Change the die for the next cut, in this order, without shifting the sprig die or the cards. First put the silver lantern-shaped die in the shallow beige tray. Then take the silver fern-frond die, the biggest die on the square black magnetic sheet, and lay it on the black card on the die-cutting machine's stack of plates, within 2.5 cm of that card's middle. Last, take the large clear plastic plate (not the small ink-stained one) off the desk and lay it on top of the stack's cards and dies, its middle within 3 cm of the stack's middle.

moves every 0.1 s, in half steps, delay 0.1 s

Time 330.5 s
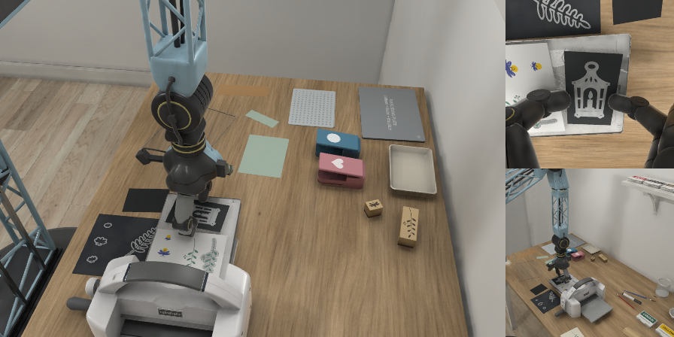C544 R472682407500600500523500597047t500464658i530622659m500534660r470622659e465498408

R500502500
hold
R500504500
R500504500
R500504500
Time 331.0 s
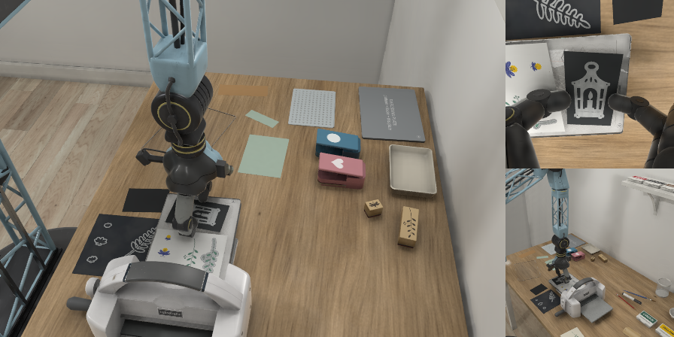C544 R472682407500600500523500597047t500464658i530622659m500534660r470622659e465498408

R500504500
R500504500
R500504500
R500500500
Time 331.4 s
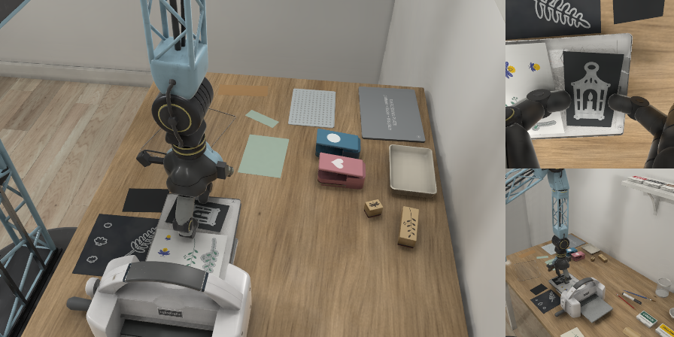C544 R472683407500600500523500597047t500464658i530622659m500534660r470622659e466499408

hold
hold
hold
hold
hold
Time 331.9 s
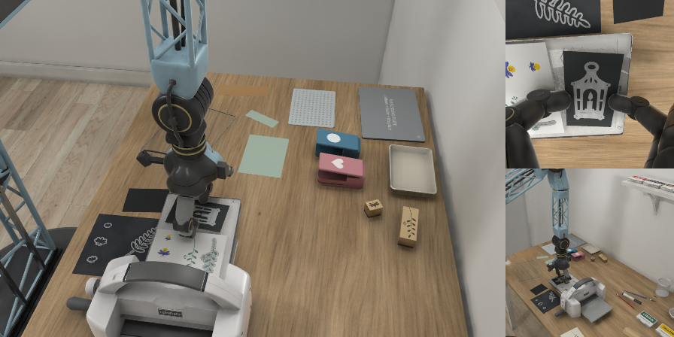C544 R472683407500600500523500597047t500464658i530622659m500534660r470622659e466499407

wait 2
R498502500
hold
Rt500502500i500503498m500497500r500502498
R500502500t500504500m500495500
hold
Rt500504500m500495500
Rt500506500m500495500
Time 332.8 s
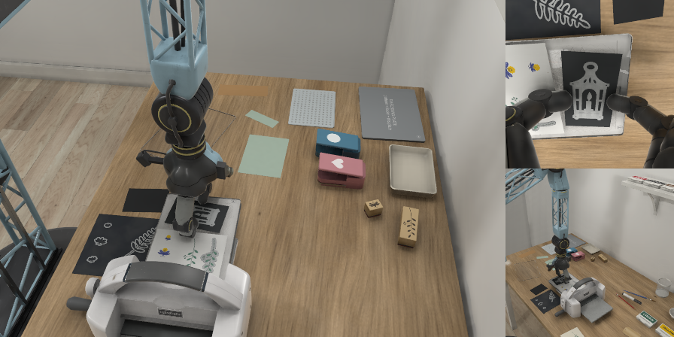C544 R472683407500600500523500597042t500466658i530624657m500532660r470621660e466499407

Rt500501500m500499500
Rt500503499i500495504m500495498r500501499
R500504500i500493506r500497502
Ri500492506r500495504
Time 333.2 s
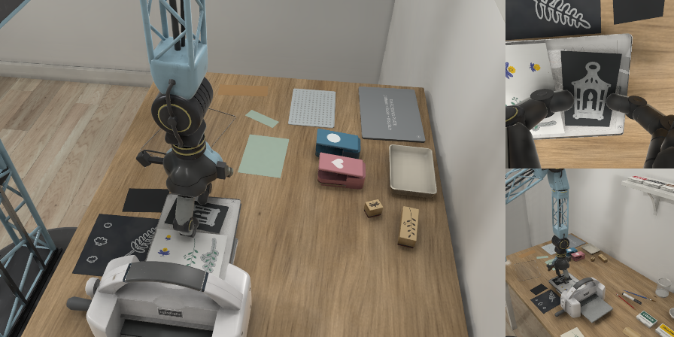C544 R472683407500600500523500597041t500467658i530624658m500532660r470621661e466499408

Ri500492506r500496503
Ri500492506r500499501
Ri500492505
Ri500492505r500501499
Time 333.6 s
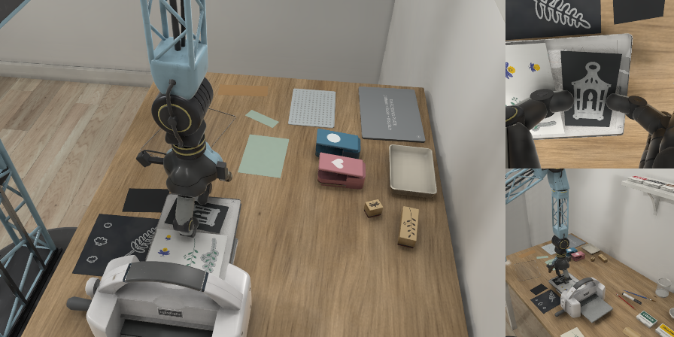C544 R472683407500600500523500597041t500467658i530614666m500532660r470612668e466499408

R500498500i500492505
R500492500
R500486500r500497502
R500480500
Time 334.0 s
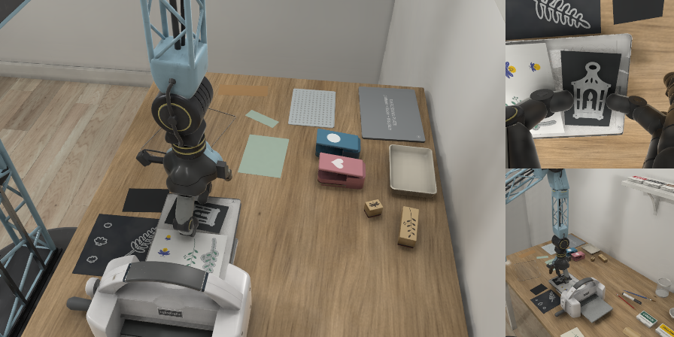C544 R472683407500600500523500597041t500467658i530604671m500531660r470612667e465498408

R500478500
R500474500
R500478500r500498501
hold
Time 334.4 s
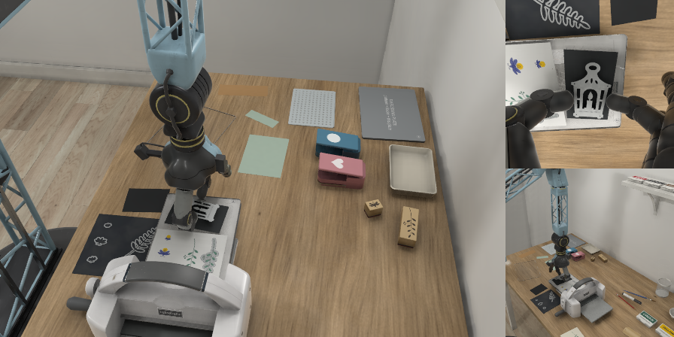C544 R472678407500600500523500597041t500467658i530603672m500531660r470610669e463494408

hold
Rr500497501
hold
R506494501500498498500r500496502
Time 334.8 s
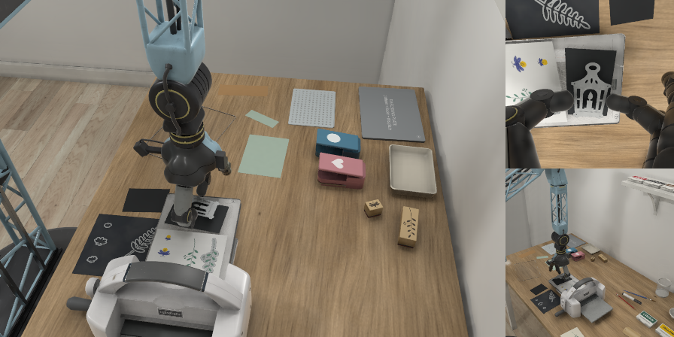C544 R472677407500600500523500597041t500467658i530603672m500531660r470607670e462493408

R518482505503494494500
R535468511508490489500
R554454520512484484500
R567454524515478480500
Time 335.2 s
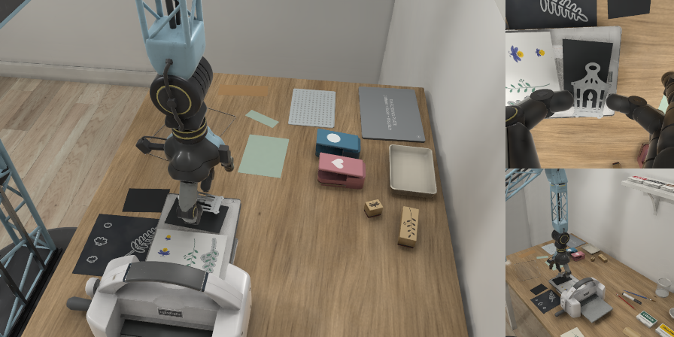C544 R476673408504600502519497598041t500467658i530603672m500531660r470603672e460490405

R575464525518476476500
R579480525518476474500
R581490526520474475500
R579494527520474475500
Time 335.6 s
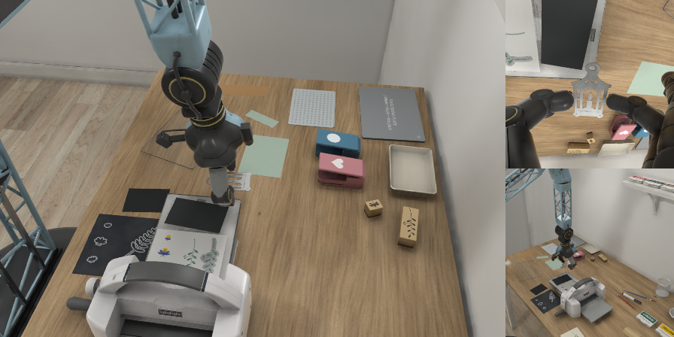C544 R491666414518597514501485599041t500467658i530603672m500531660r470603672e452487389

R579496525520476475500
R579496525520476473500
R579498525520476473500
R577496525518476472500
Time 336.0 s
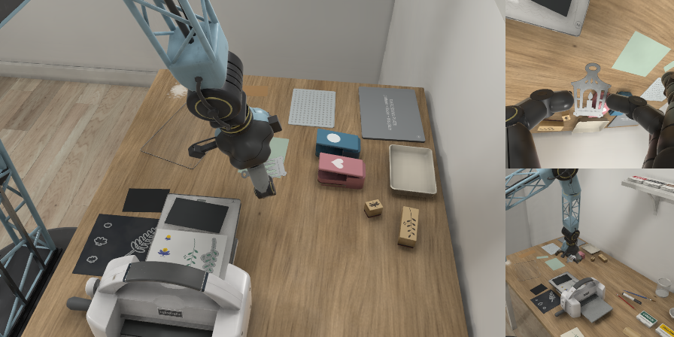C544 R507665420529591531480475595041t500467658i530603672m500531660r470603672e446498367

R577496525518476474500
R583498526518476476500
R593502527517480478500e480630428
R600506532513486482500e505616466
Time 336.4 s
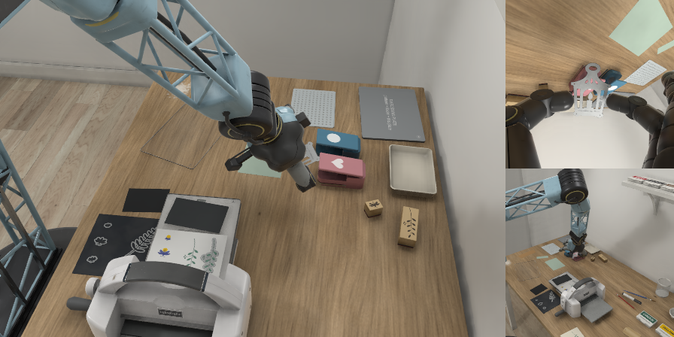C544 R524664426536581546459469586041t500467658i530603672m500531660r470603672e440519347

R606510539508492489500e532590505
R606514539e550564533
R606516539e559552551
R604516539e559546557
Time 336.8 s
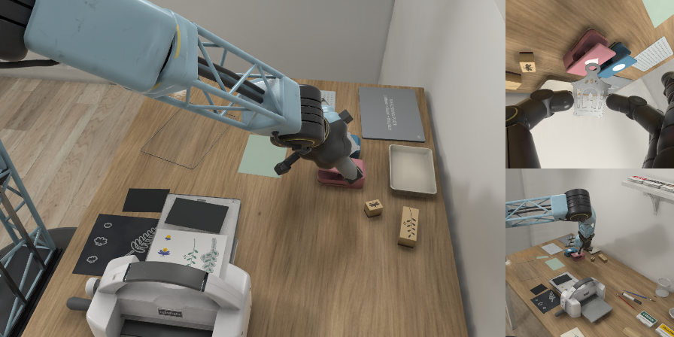C544 R545665433538575554450468580041t500467658i530603672m500531660r470603672e446538347

R606514539e560548563
R606516539e557550567
R604516539e556548573
R600520536
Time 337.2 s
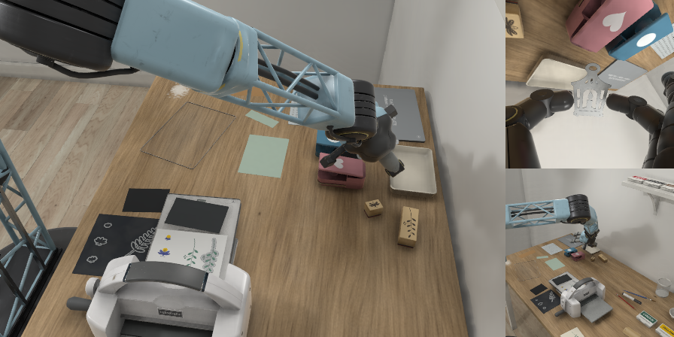C544 R567668441538575554450468580041t500467658i530603672m500531660r470603672e458549359

R592530533
R573540527
R548540517
R523530509
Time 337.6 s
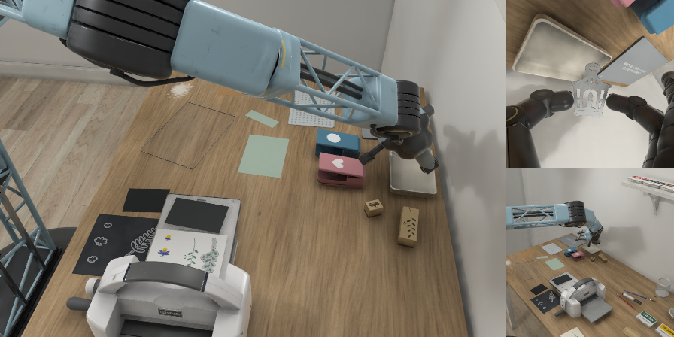C544 R586674448538575554450467580041t500467658i530603672m500531660r470603672e467562374

hold
hold
R500500500
hold
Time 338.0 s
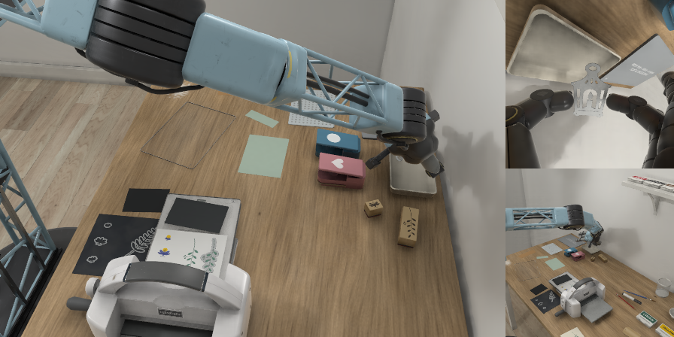C544 R589678449539575554450468581041t500467658i530603672m500531660r470603672e469567378

hold
R498516498
R497530493
R495542493500500498500
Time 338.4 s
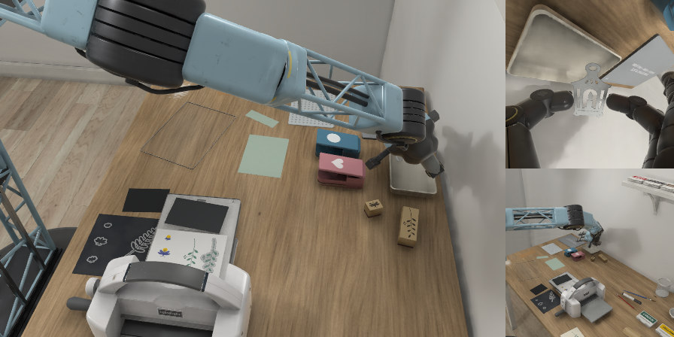C544 R589679449539575554450468581041t500467658i530603672m500531660r470603672e469568378

R497538493
R496536497
R500528498
R500516500
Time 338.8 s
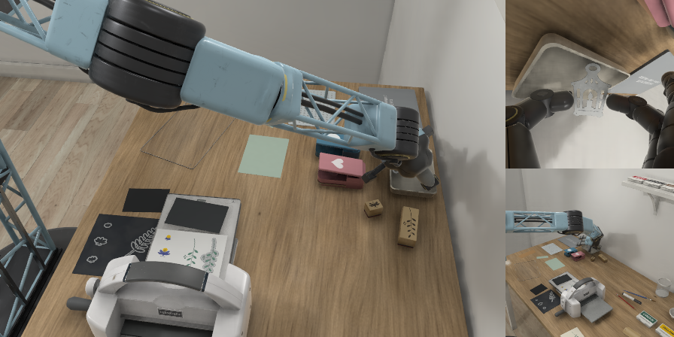C544 R589687448540574554450468581041t500467658i530603672m500531660r470603672e468575378

hold
R500498500
hold
Rm500496499
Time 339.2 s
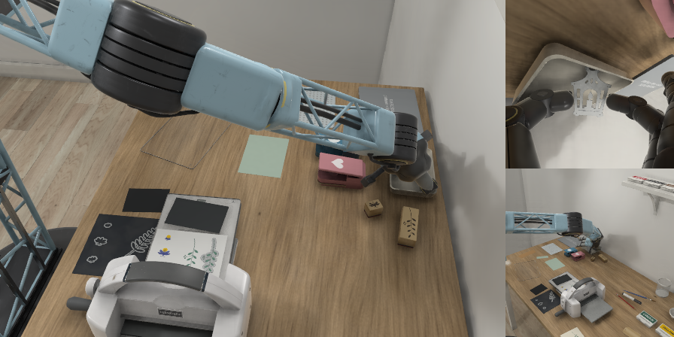C544 R589689448540574554450469581041t500467658i530603672m500531660r470603672e468577379

Rt500501500m500499500
Rt500499500m500501500
hold
Rt500498500m500501500
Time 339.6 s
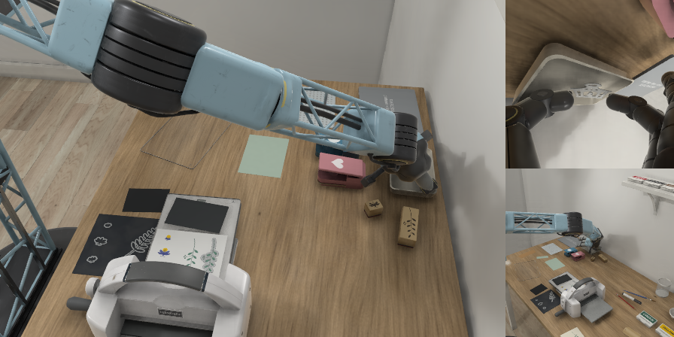C544 R589689448540574554450469581041t500467658i530603672m500532660r470603672e468577379

Rt500496500i500510494m500503501r500510494
Ri500515490m500502500r500515491
Ri500516489r500515489
Ri500512491r500511491
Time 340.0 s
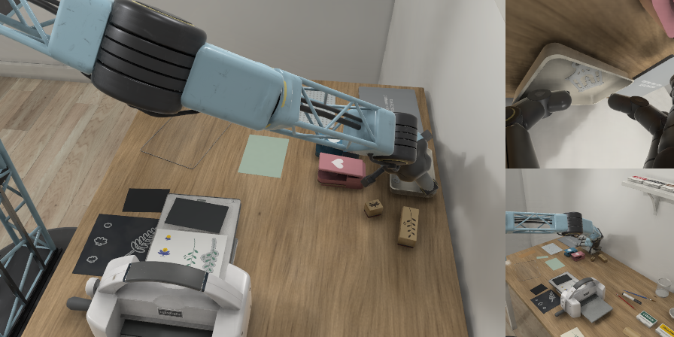C544 R589689448540574554450469581047t500464658i530614665m500534660r470615665e468577379

Ri500507494r500505496
Ri500504497r500503497
Rr500503497
Rr500505496
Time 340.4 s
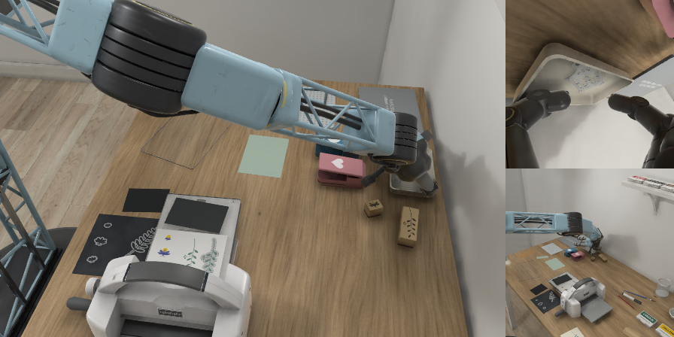C544 R589689448540574554450469581047t500463658i530624658m500534660r470618663e468577379

R500498500r500508493
R498484498r500509492
R495464495r500505496
R485438490i500500499r500504496
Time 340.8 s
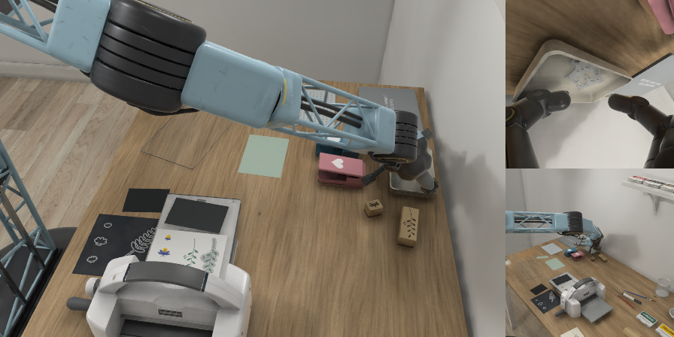C544 R589687448540574554450469581047t500463658i530624657m500534660r470622659e468576379

R472422484500500502500t500498503m500502503r500502498
R445430478497502504500i500501499m500503504r500501499
R419450474497502506500m500502502
R401470472497500506500t500496506m500504506
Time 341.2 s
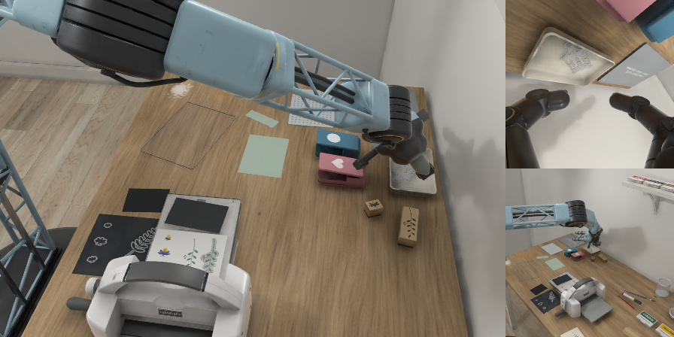C544 R580673444540575552452469582052t500462660i530625656m500537663r470625657e465559370

R395482469495500505500t500499502m500501502
R393486471495500507500t500496506m500503506
R393486473495500507500t500499503m500500501
R393488473497500508500t500496505m500503505
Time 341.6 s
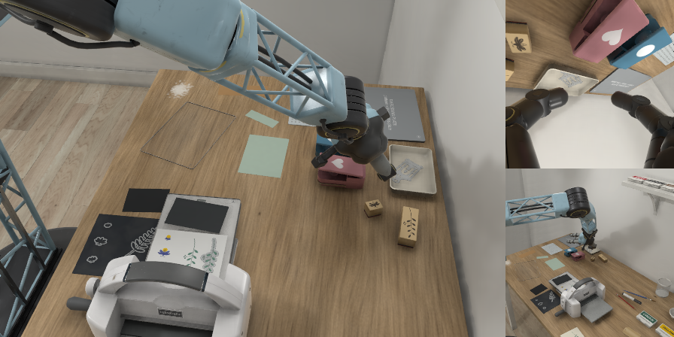C544 R558669438538578549454470583059t500458666i530625657m500540668r470625657e458541360

R393488471497500508500t500499501m500500501
R395488473495500507500t500498503m500504505
R395490473493502507500t500501500m500501501
R395492473492502511500t500497504m500504505
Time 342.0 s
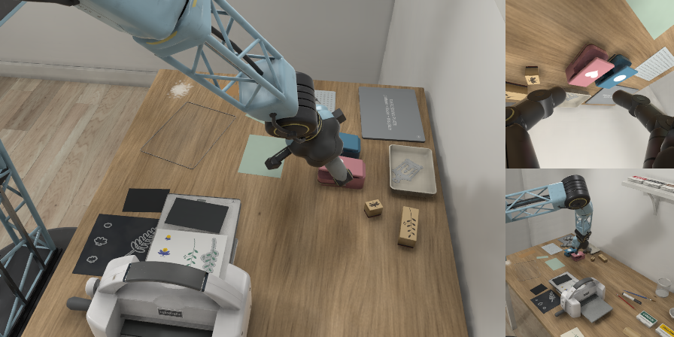C544 R536667432536581546456472585065t500455670i530625657m500543672r470625657e450526355

R395496471490502513500t500495505m500505505
R395498471488504514500t500495505
R395502471485504518500
R397502471483504518500t500499501
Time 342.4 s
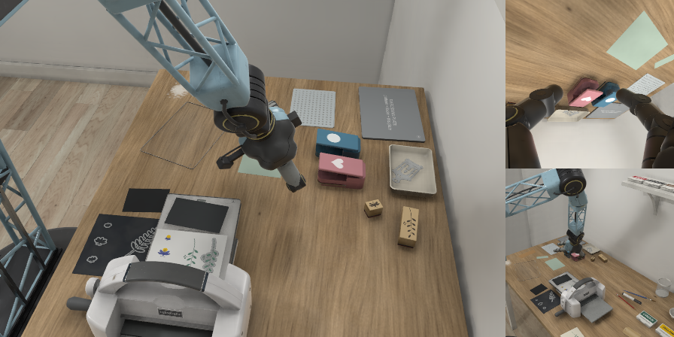C544 R514666425530587538461474588075t500450675i530625657m500548677r470625657e446510358

R397502471483506518500
R397502471483506518500
R395502471483506520500
R395504469483504520500
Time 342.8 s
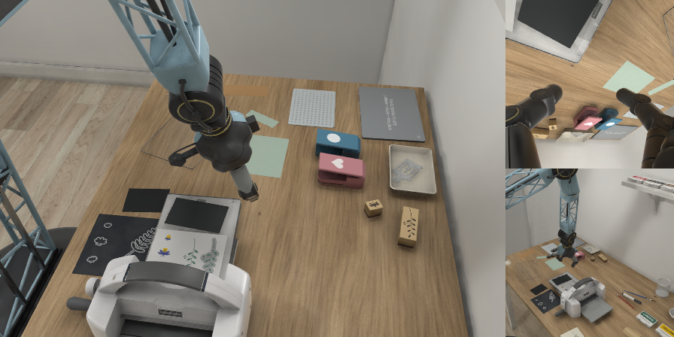C544 R492667418521594527467480593076t500449676i530625657m500549678r470625657e447495370

R397504469483504518500
R397502471483506518500
R395502471483506518500e512474568
R397506471483506518500e517484565
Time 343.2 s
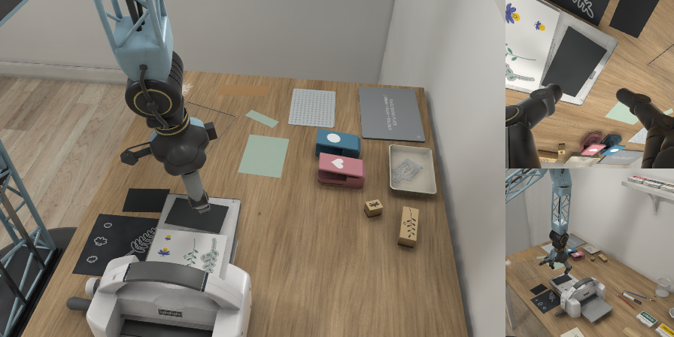C544 R469667412511598516474487596076t500449676i530625657m500549678r470625657e449487383

R397512471485504518500e525498564
R405528472488504516500e539522550
R413550475490502511500e550552529
R426568477493502507500e553578508
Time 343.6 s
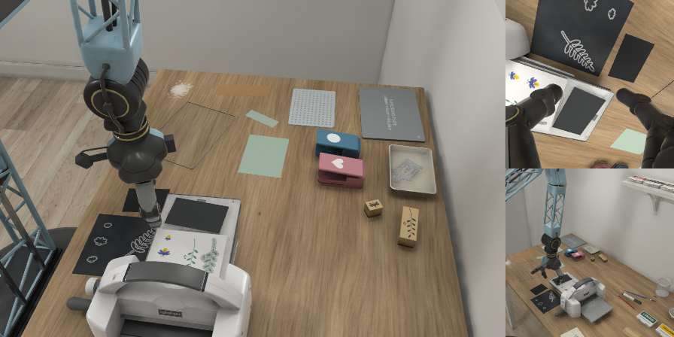C544 R448672405501600507478493597076t500449676i530625657m500549678r470625657e453486393

R442574482e549588493
R457560488e538576491
R473540492
R486520496
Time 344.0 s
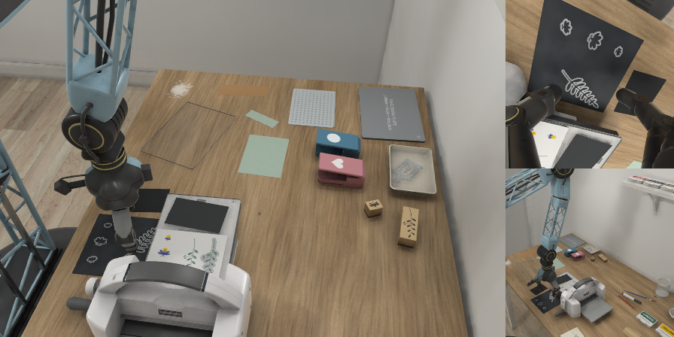C544 R437685402499600505479494598076t500449676i530625657m500549678r470625657e462503391

hold
hold
hold
R500502500
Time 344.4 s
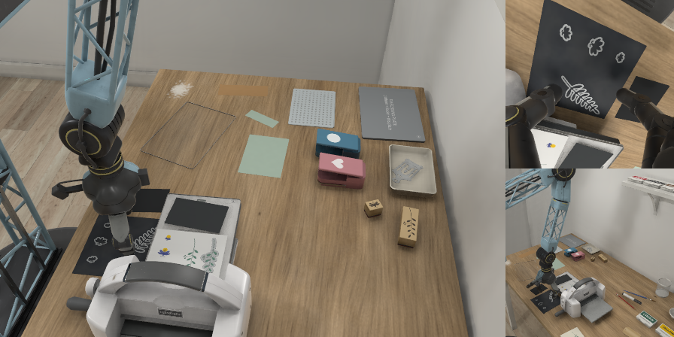C544 R436687401499600505479495598076t500449676i530625657m500549678r470625657e464506391

R500506500
R500510500500498500500
R500510500
R500510500
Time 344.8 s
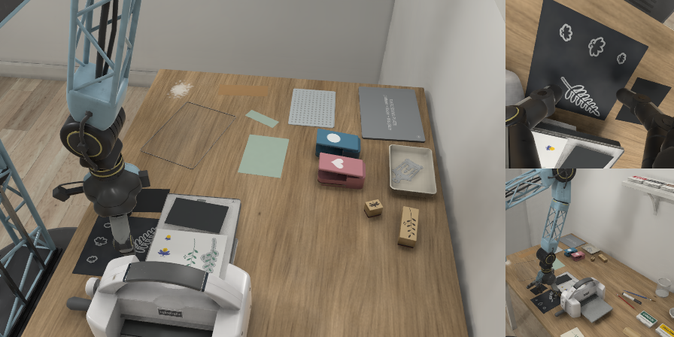C544 R436689401499600505478495597076t500449676i530625657m500549678r470625657e465507391

R500510500
R500508502
R500506502
R500504500
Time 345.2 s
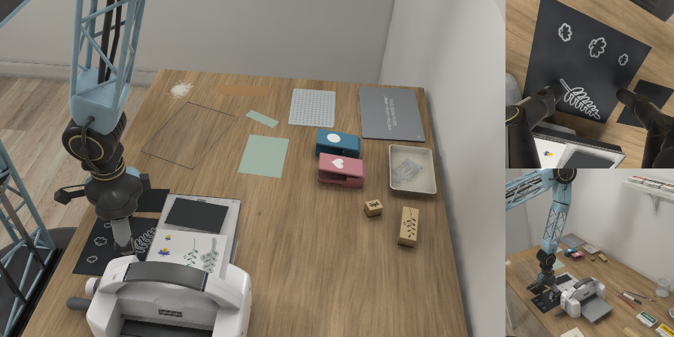C544 R436690402499600505478495597076t500449676i530625657m500549678r470625657e466510391

R500504500
R500504500
R500504500
R500504500
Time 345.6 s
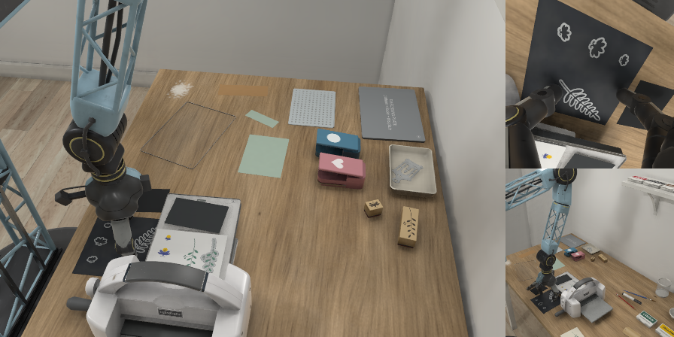C544 R436691402499600505478495597076t500449676i530625657m500549678r470625657e466511391

R500504500
R500500500
hold
hold
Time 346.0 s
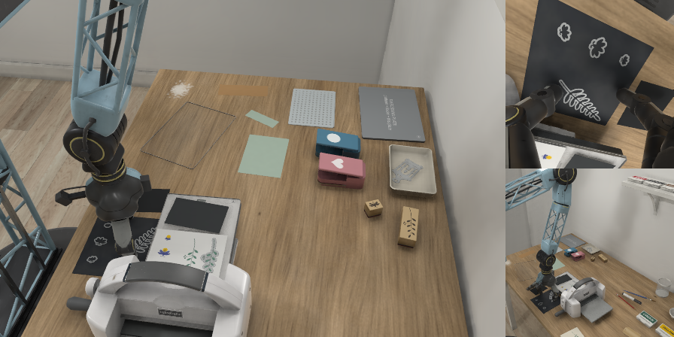C544 R436691401499600505478495597076t500449676i530625657m500549678r470625657e467511392

hold
hold
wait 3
R498502502
R492502511
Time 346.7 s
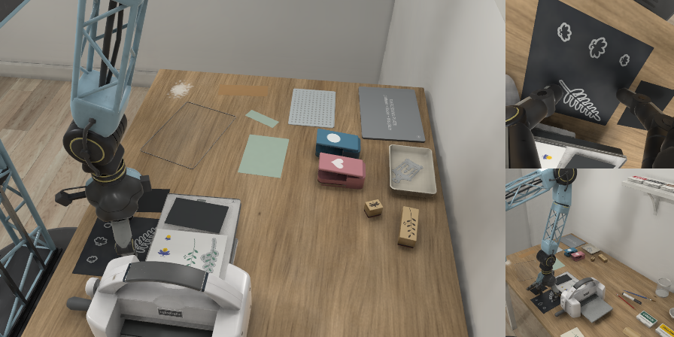C544 R436692401499600505478495597076t500449676i530625657m500549678r470625657e466511392

R483502522
R478502529
R477500531
R479500531
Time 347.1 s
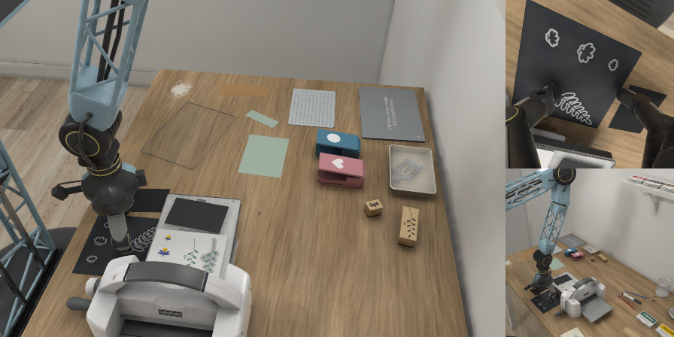C544 R433692406499600505478495597077t500448676i530625657m500549678r470625657e468513395

R482500530t500502500
R484502530
R485502532
R487500535
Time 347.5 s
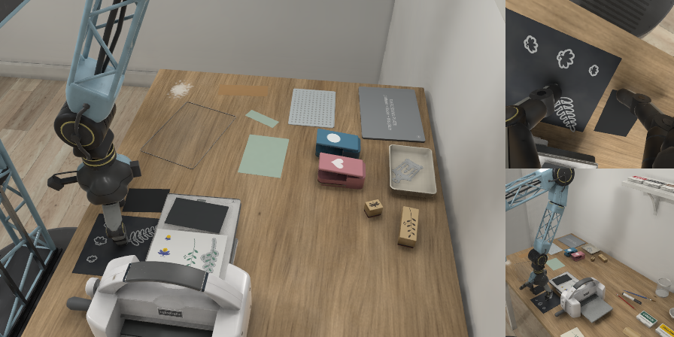C544 R429692412499600505478495597077t500448676i530625657m500549678r470625657e471515401

R491500533
R495500520t500502500
hold
hold
